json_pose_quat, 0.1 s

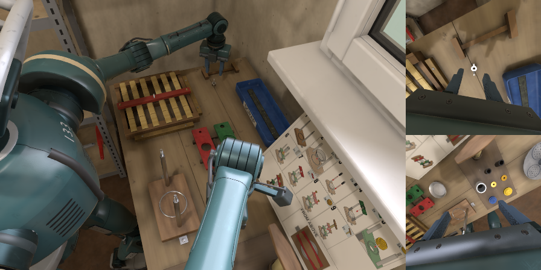R 416 -18 272, 0 0 -100, 0 -100 0, 110. L 399 659 73, 0 1 -100, 96 -27 0, 44. Base. Camera 364 -245 845, 0 60 -80, 100 2 1
{"right": {"position": [0.416, -0.018, 0.272], "rotation": [0.000, 1.000, 0.000, 0.000], "gripper": 0.110}, "left": {"position": [0.399, 0.659, 0.073], "rotation": [0.002, -0.798, -0.602, -0.002], "gripper": 0.044}, "base": [0.000, 0.000, 0.000]}

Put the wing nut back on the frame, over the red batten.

{"left": {"position": [0.402, 0.656, 0.073], "rotation": [0.002, -0.798, -0.602, 0.000]}}
